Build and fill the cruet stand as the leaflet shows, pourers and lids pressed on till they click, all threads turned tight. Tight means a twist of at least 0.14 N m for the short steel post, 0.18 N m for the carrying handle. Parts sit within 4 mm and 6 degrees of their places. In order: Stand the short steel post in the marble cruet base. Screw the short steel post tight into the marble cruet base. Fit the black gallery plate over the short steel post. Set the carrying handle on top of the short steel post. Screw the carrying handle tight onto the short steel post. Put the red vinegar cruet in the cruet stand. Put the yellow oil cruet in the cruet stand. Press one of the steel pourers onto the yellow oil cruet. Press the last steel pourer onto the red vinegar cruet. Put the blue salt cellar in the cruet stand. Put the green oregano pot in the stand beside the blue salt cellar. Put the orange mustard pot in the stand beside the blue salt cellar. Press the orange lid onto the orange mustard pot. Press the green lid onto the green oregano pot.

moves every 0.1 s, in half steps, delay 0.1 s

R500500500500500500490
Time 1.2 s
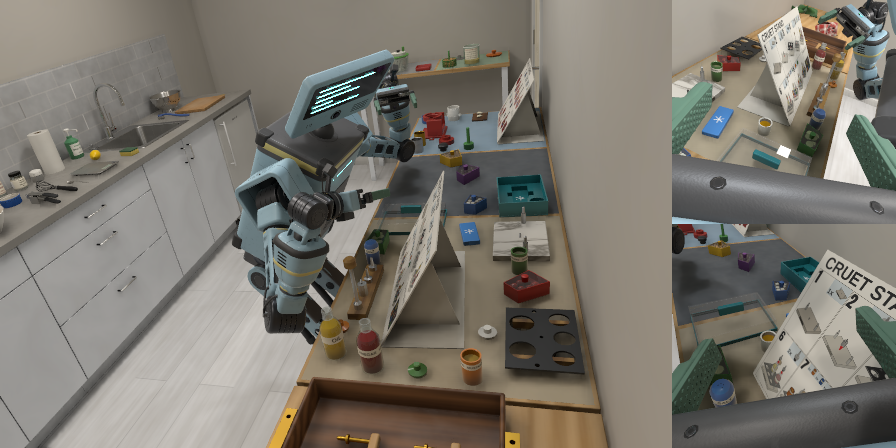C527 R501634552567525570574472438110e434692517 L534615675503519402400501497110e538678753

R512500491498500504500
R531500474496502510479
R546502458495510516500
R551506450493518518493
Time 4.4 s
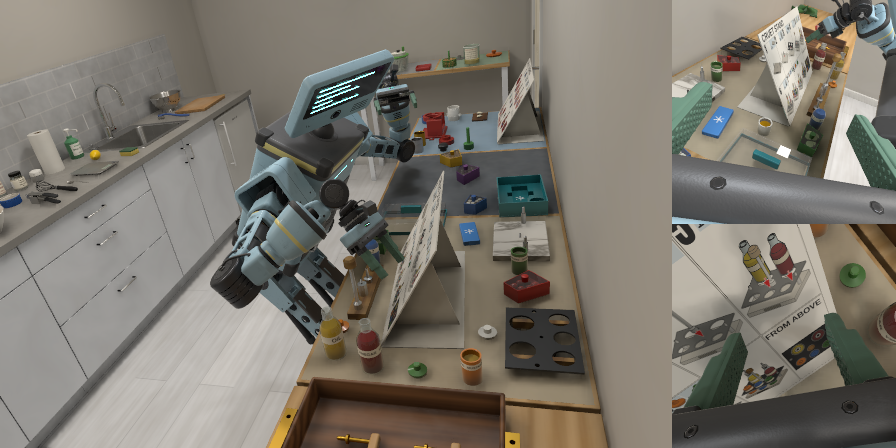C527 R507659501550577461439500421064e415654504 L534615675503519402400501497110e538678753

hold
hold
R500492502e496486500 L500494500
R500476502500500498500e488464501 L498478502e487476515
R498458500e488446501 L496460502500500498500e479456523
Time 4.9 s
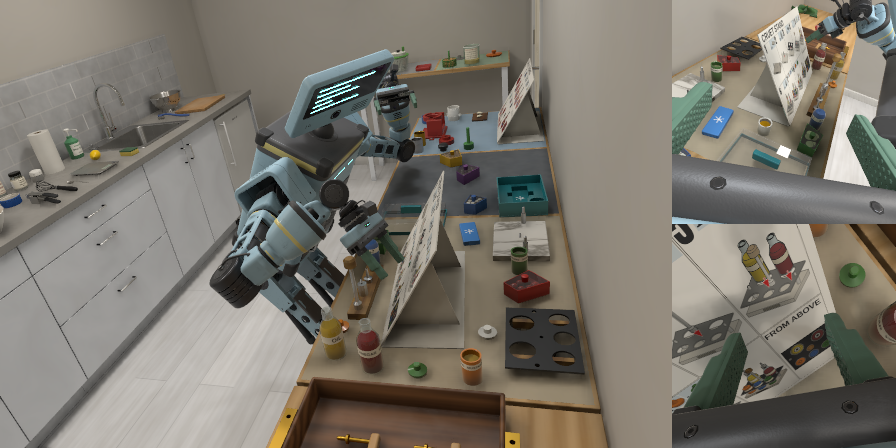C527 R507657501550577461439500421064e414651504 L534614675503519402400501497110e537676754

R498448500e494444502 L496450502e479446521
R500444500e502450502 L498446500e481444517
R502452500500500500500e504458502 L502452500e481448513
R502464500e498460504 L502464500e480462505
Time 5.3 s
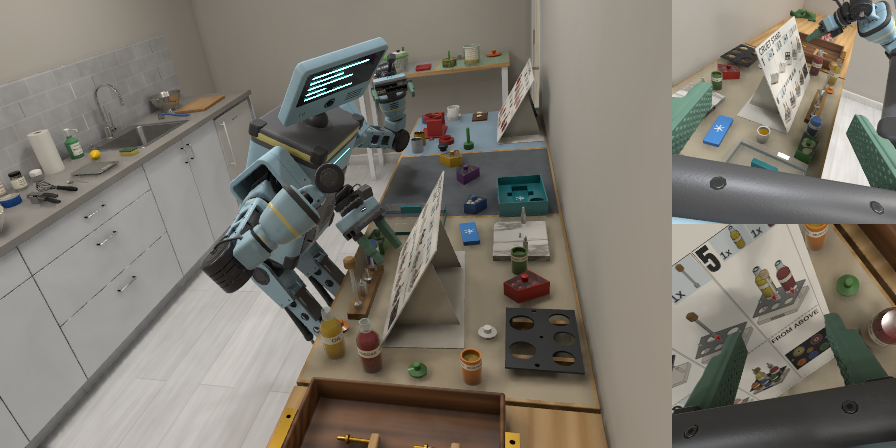C527 R507646501551577461439500421064e413640504 L533603675503519402400503497110e532663758

R502484500500500502500e498472504 L504482498500500502500e482480505
R500502500e500490502 L504498496e488494505
R500508500
hold
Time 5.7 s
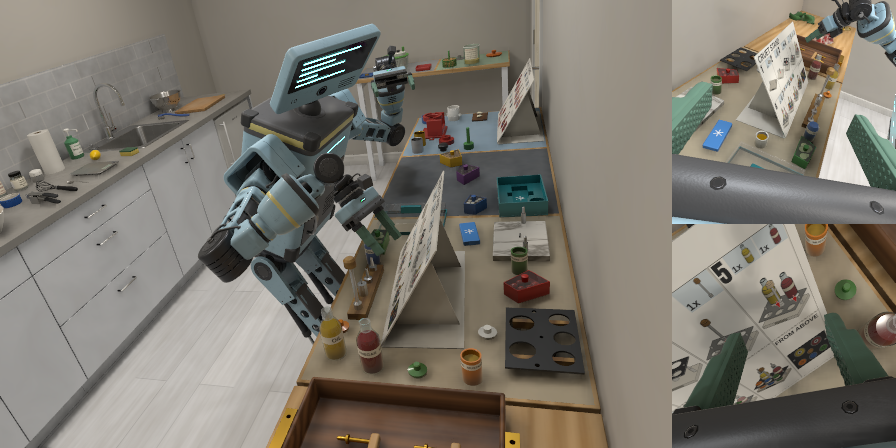C527 R507644501550578461439500421064e413636505 L534600675503519402400501497110e530661759

hold
L500498502
B500499500
B499496498
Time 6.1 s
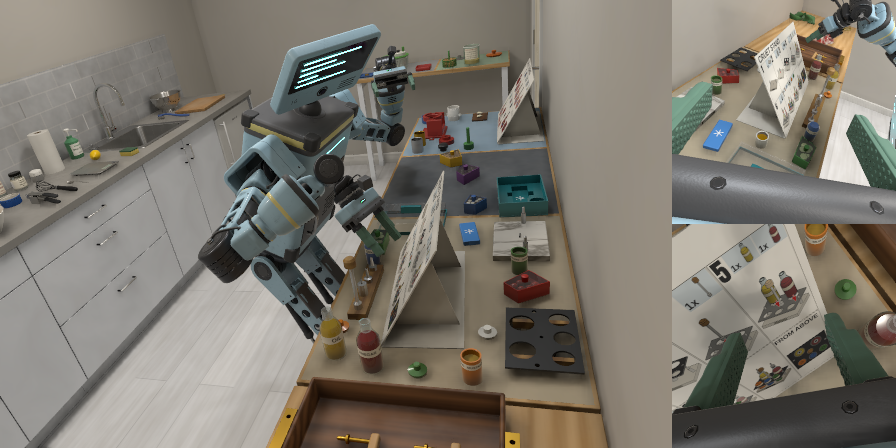C527 R507643501550577461439500421064e413636504 L534599675503519402400502497110e530661759

B497491496
B495485494
B493480492
R498500498 B492476491
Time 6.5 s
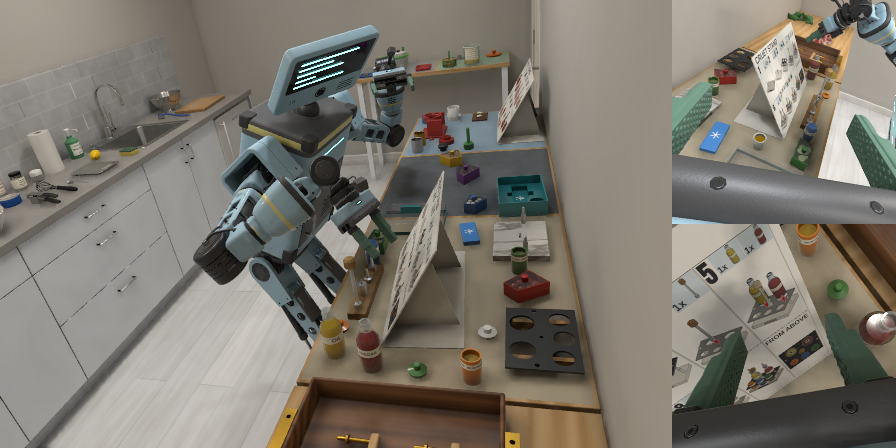C527 R502643496550577460438500422064e406636501 L531599671502519402400501498110e528661753

B491472489
B490469488
B488466486
B488464486
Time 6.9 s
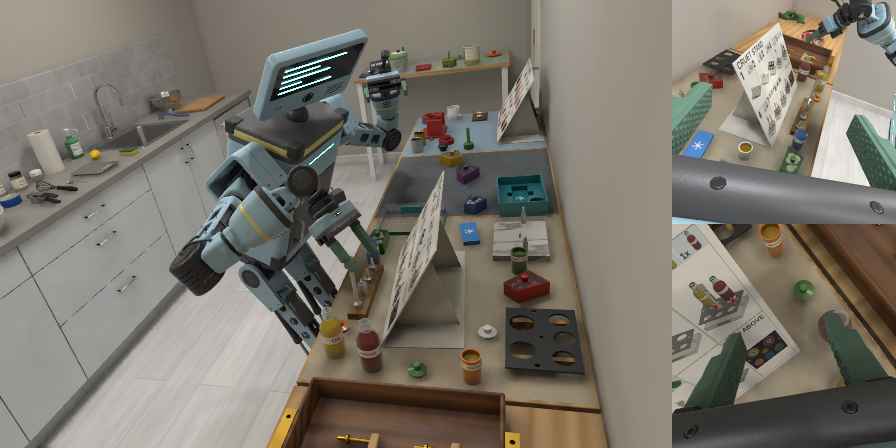C527 R488643485548577459435500424064e392636492 L523599658499519402400501502110e522661739

B488463485
B487463485
B487464485
B488465486
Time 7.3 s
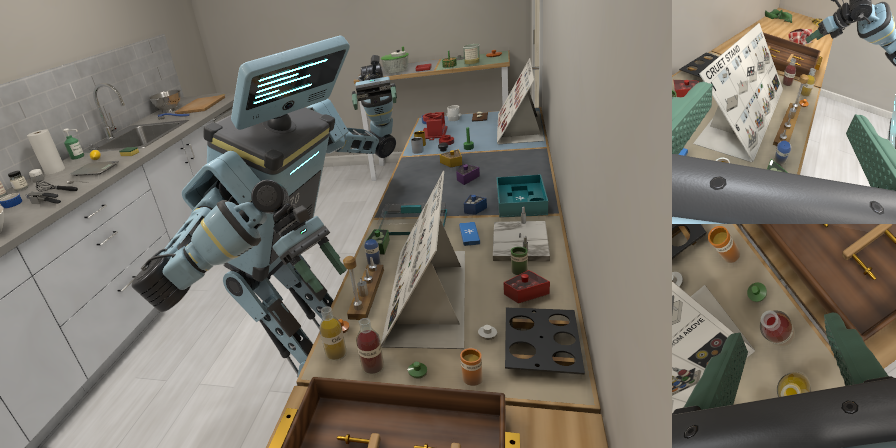C527 R469643470546577457432500427064e374636482 L512599642494519402400502506110e515661724

B489467487
B490469488
B491472489
B492476490
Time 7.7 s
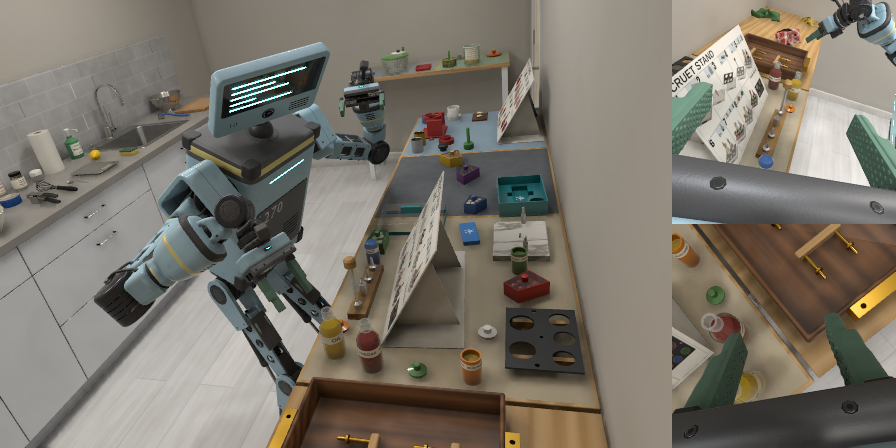C527 R452643459545577455429500429064e358636474 L502599628490519402401502510110e508661710

B494481492
B495486494
B497491497
hold
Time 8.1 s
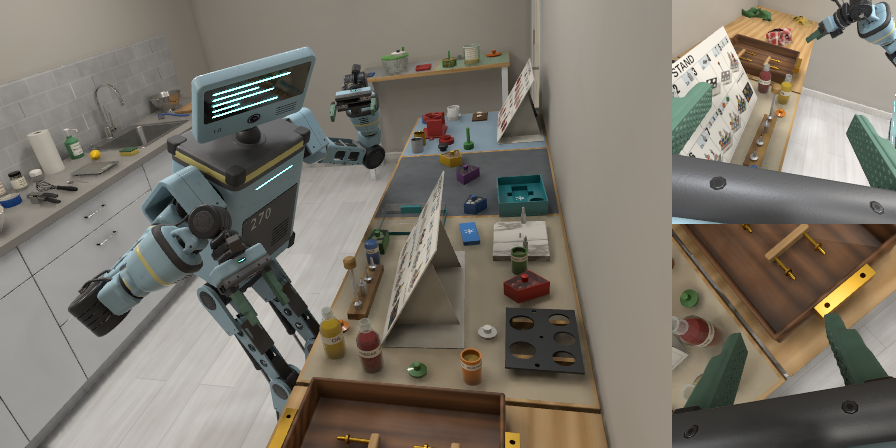C527 R442643452544577454428500431064e350636471 L496599621488519403401502512110e504661704

hold
hold
L524510493506500500486
L547520482512500499462
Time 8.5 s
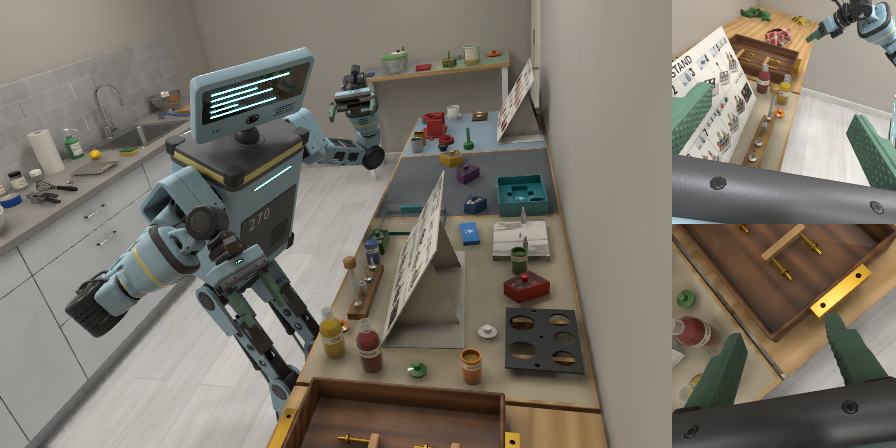C527 R443643452544577454428500431064e350636470 L496600621488519403401502512110e504660704

L564534469520500497500
L570546455524500497460
L563554445528500497468
L551560438530500495480e533456486
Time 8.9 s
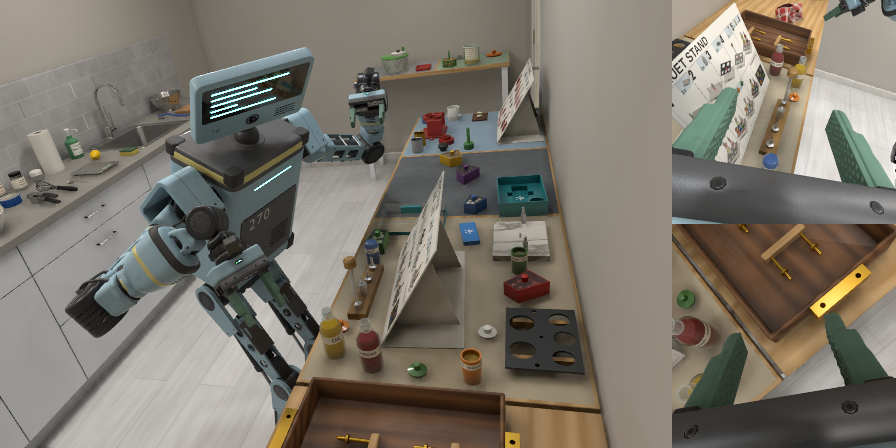C527 R442643452544577454428500431064e350636470 L510608613488535407401501513059e506650708

L535562434530498495500e549482446
L524566425532498496500e556492429
L512568422534500496500
L500570422536500496500
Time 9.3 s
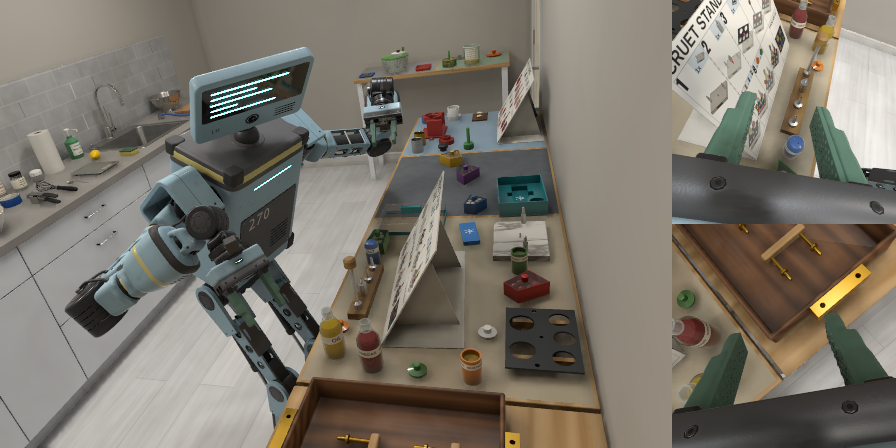C527 R442643452544577454428500431064e350636470 L517622598490556418401501512046e517647694

L492568422536500494500
L486568423536500494500
L480566425536498496500
L473564429536496496500
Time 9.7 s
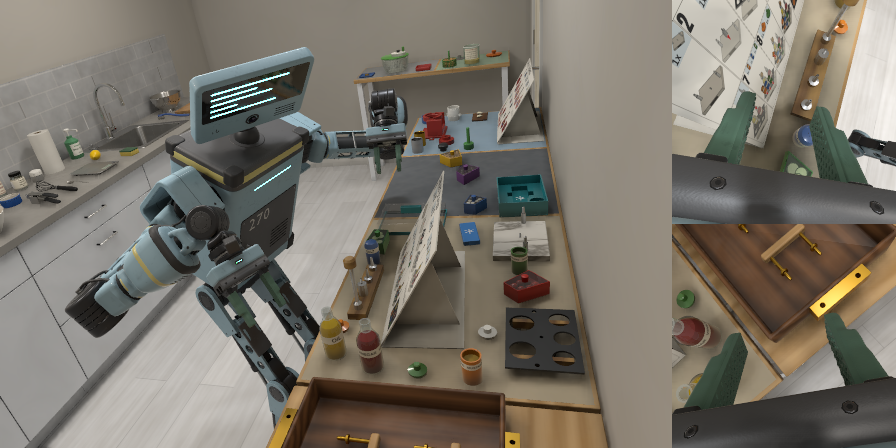C527 R442643452544577454428500431064e350636470 L516637582492576435401500513046e526645672

L469562430536494496500
L467560430536490496500
L463560430536488496500e507464398
L459560434534488498500e503450406
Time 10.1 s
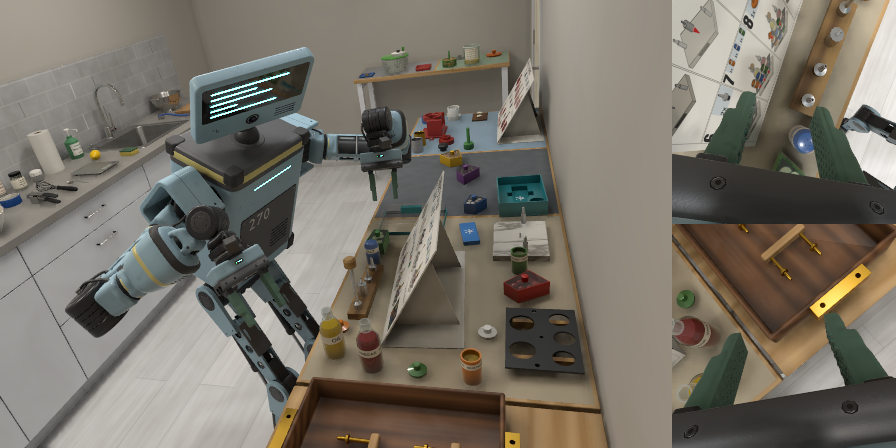C527 R442643452544577454428500431064e350636470 L509650566497591458400500507046e528641649

L457560436534488498500e495452404
L455562436534488500500e483466395
L453558434530488501500e473468397
L449560435528488501500e465484398
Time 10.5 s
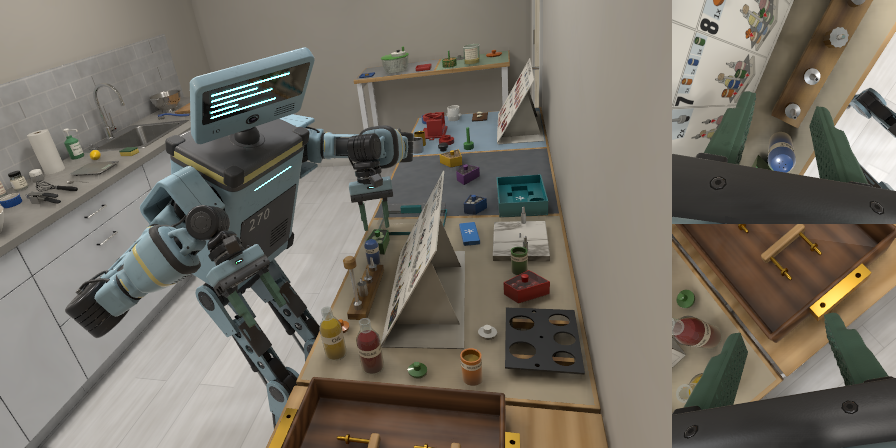C527 R442643452544577454428500431064e350636470 L500664552500599483400500498046e525633627

L449558439524488501500
L449560443518490501500
L460552454510494500500
L472544469
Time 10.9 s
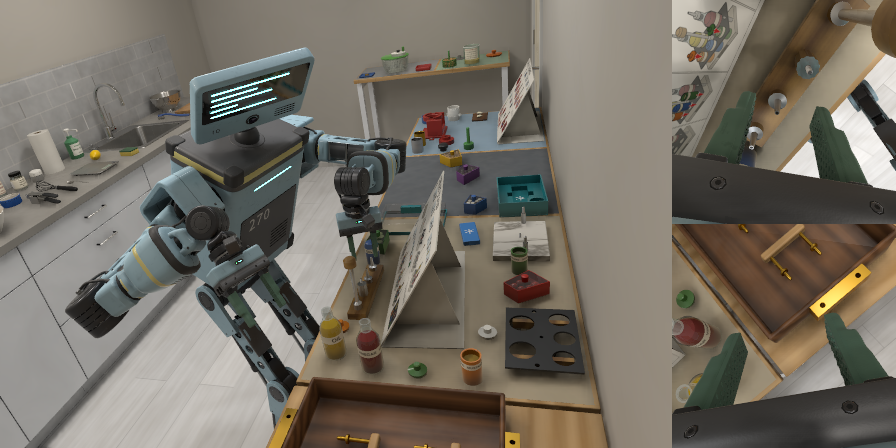C527 R442643452544577454428500431064e350636470 L489676539500600499401500490046e516635609

L485526483500498500500
L494510494
hold
L500500500
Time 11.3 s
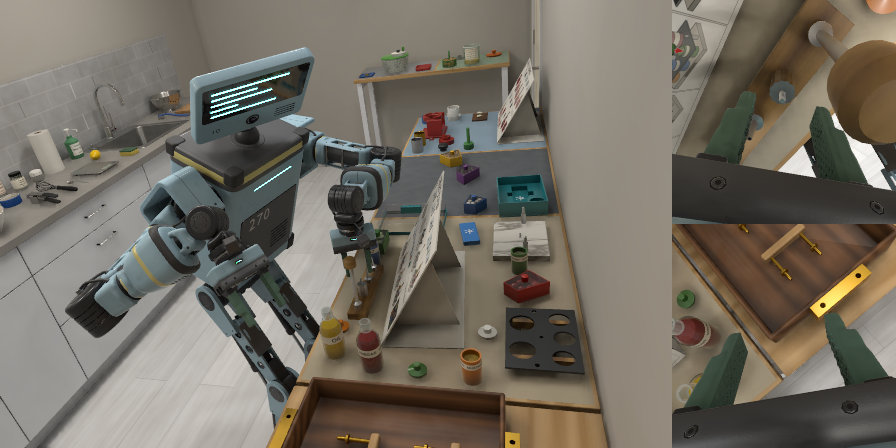C527 R442643452544577454428500431064e350636470 L486681536500600500401500488046e514636606

hold
L502510502
L502522502
L502534502
L500538500
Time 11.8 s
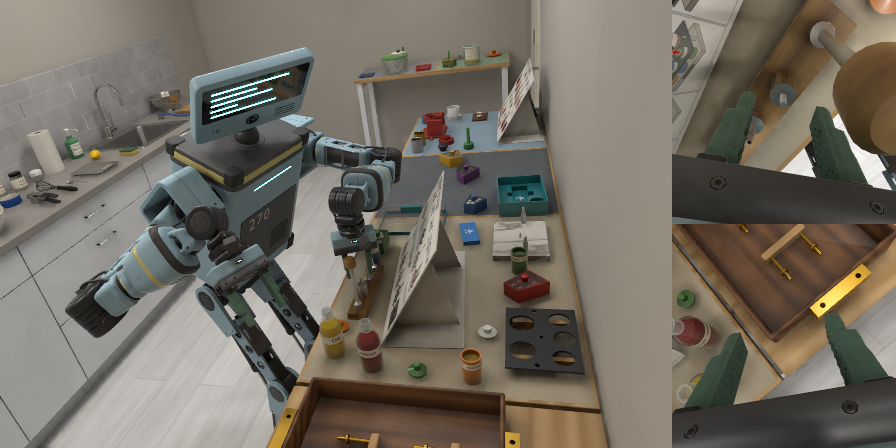C527 R442643452544577454428500431064e350636470 L487684536500600500401500489046e514639607

L500540500
L500536500
L500528500
L500522500
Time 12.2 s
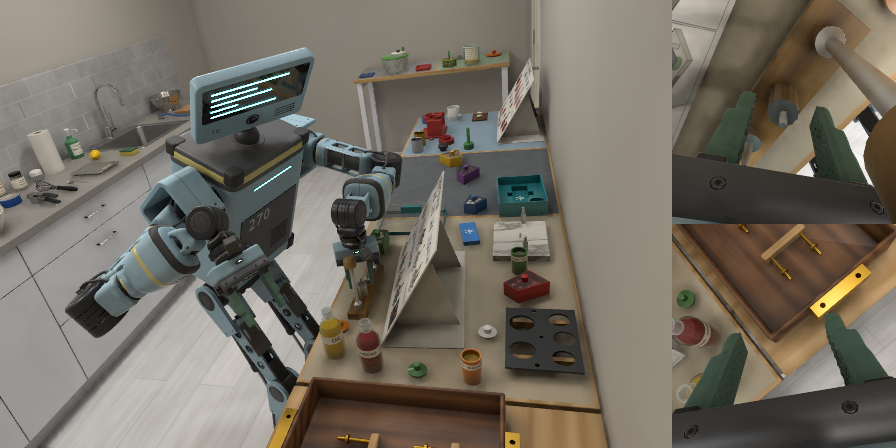C527 R442643452544577454428500431064e350636470 L487692536500600500401500489046e514643608

L500512500
L500504500
L500500500498500502470
hold
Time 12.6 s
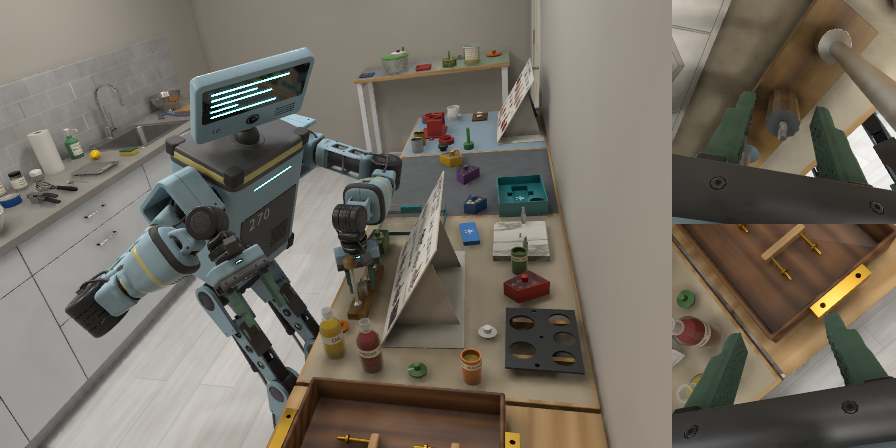C527 R442643452544577454428500431064e350636470 L487695536500600500401500489046e514644608

L500500500500500500500
hold
hold
hold
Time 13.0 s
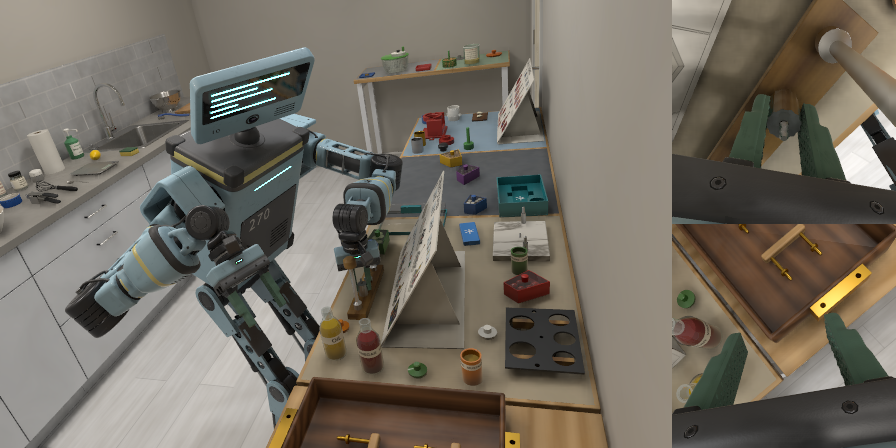C527 R442643452544577454428500431064e350636470 L487695536500600500401500489024e514643608

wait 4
L500474500
L502446504
L515426521
L530426544
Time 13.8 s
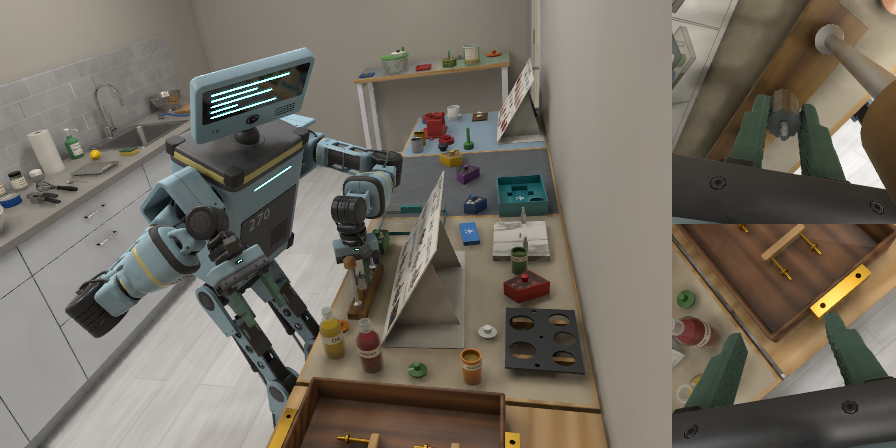C527 R442643452544577454428500431064e350636470 L488685538500600500401500489024e516639609

L545434562
L552448577e544454576
L556462585502496500500e542456588
L560470587502490500500e535474594
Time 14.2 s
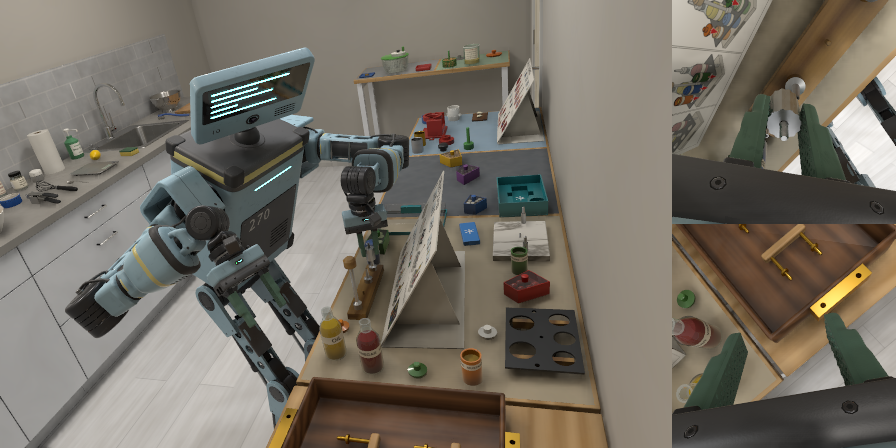C527 R442643452544577454428500431064e350636470 L498673554500600499401500488024e525630625

L560478589502482500500e529490598
L562484589502478500500e523494597
L562484587500476500500e515494599
L562486589500474500500e509494601
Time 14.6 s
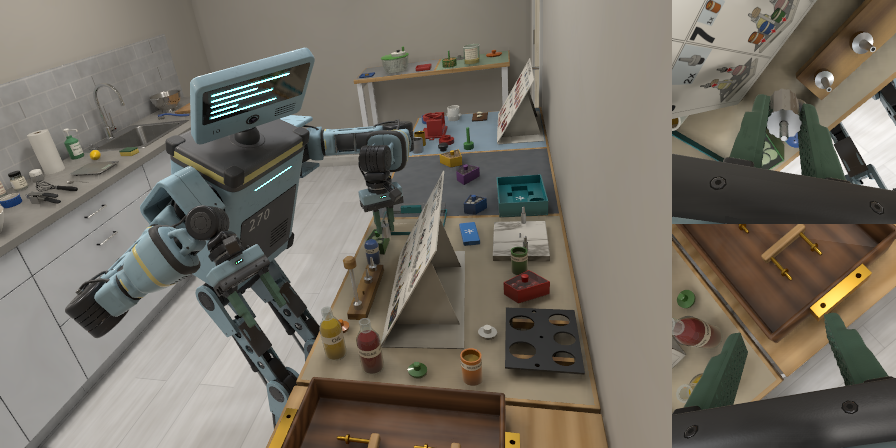C527 R442643452544577454428500431064e350636470 L511670573500600499404500473024e530629646

L562488589502474500500
L562492589502472500500
L562492589500472500500
L562494589500472500500
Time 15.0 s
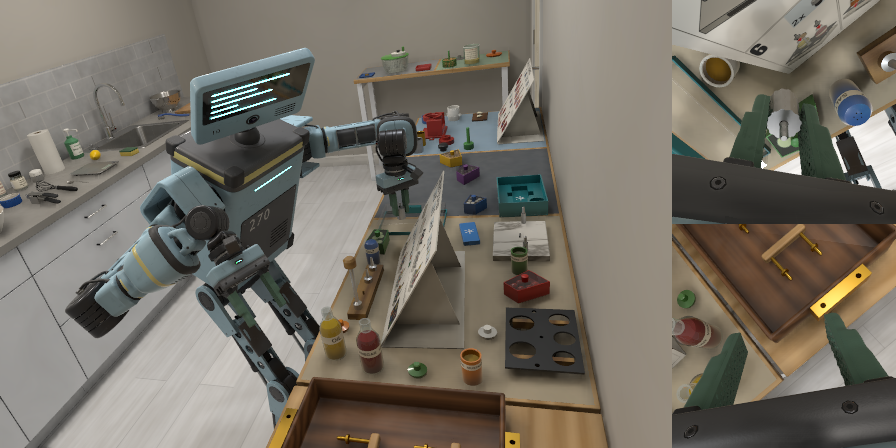C527 R442643452544577454428500431064e350637470 L525667592500600499411499454024e529628667

L562492589502474500500
L562494587502474500500
L560494585500476500500
L556496581500480498500e473490567
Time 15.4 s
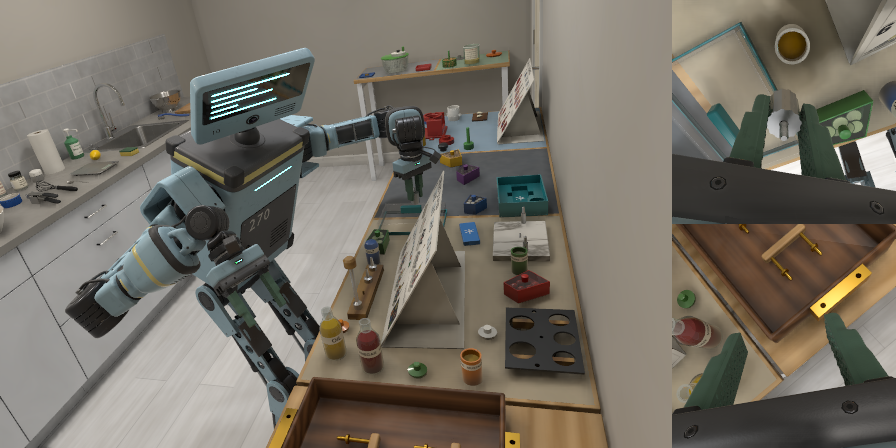C527 R442643452544577454428500431064e350637470 L538666611499600499422499438024e525628685

L545496564502486498500
L534496546502490500500
L517500523500494500500
L506498506
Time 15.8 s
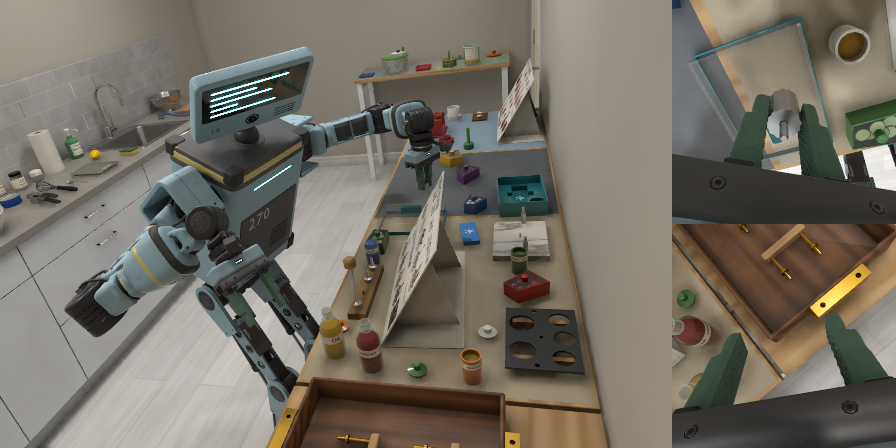C527 R442643452544577454428500431064e350636471 L545666621500600500427500431024e521627693

hold
hold
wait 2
B503498502
B512495509
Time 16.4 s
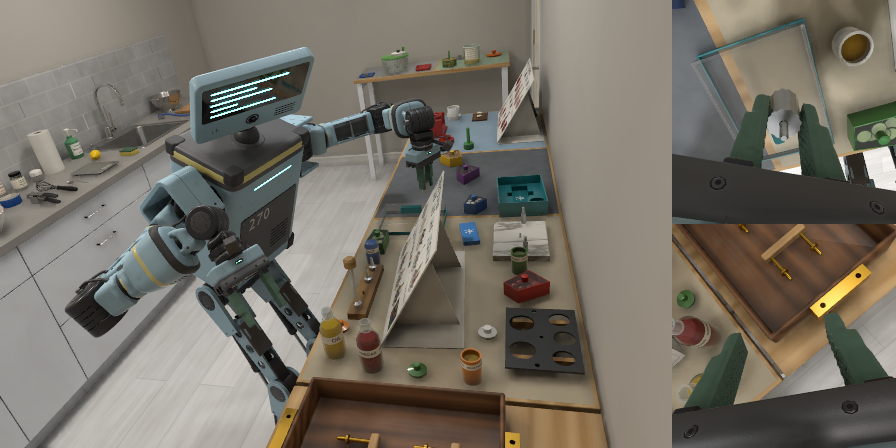C527 R442643452544577454428500431064e351636470 L545666622500600500427500431024e521627692

B524491518
B537487527
B548484534
B555482540
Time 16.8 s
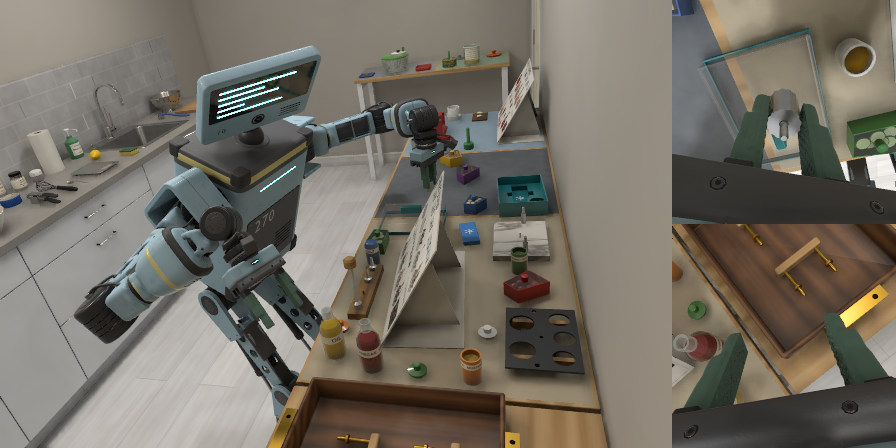C527 R459643446547577457432500427064e370636455 L552665621500600499432500427024e524627689

B558481543
B559481544
B557481542
B552483538
